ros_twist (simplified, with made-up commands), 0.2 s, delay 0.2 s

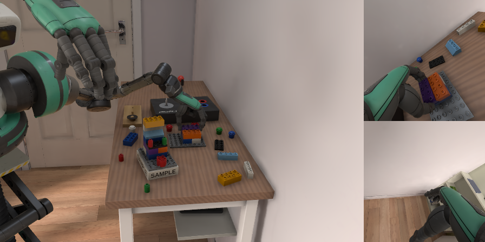R 536 -2 385, 0 0 -100, 100 0 0, 96, tips 15 -12 123, 21 106 124, 4 106 125, -13 107 122, -28 104 102. L 424 549 49, 0 -1 -100, -76 -65 1, 57, tips 15 -12 124, 24 -84 125, 7 -85 125, -10 -42 56, -22 -42 51. Base. Camera 905 -316 537, -46 78 -43, 85 53 4

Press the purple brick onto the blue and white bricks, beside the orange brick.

right_twist: {linear: {x: 0.000, y: 0.000, z: 0.000}, angular: {x: 0.00, y: 0.00, z: 0.00}}
right_gripper: {position: 0.096}
right_thumb: {thumb_x: 0.000, thumb_y: 0.000, thumb_z: 0.000}
right_index: {index_x: 0.000, index_y: 0.000, index_z: 0.000}
right_middle: {middle_x: 0.000, middle_y: 0.000, middle_z: 0.000}
right_ring: {ring_x: 0.000, ring_y: 0.000, ring_z: 0.000}
right_little: {little_x: 0.000, little_y: 0.000, little_z: 0.000}
left_twist: {linear: {x: -0.001, y: -0.001, z: -0.034}, angular: {x: 0.00, y: 0.00, z: 0.00}}
left_gripper: {position: 0.042}
left_thumb: {thumb_x: 0.000, thumb_y: 0.000, thumb_z: 0.000}
left_index: {index_x: 0.000, index_y: 0.000, index_z: 0.000}
left_middle: {middle_x: 0.000, middle_y: 0.000, middle_z: 0.000}
left_ring: {ring_x: 0.000, ring_y: 0.000, ring_z: 0.000}
left_little: {little_x: 0.000, little_y: 0.000, little_z: 0.000}
cmd_vel: {linear: {x: 0.000, y: 0.000}, angular: {z: 0.00}}
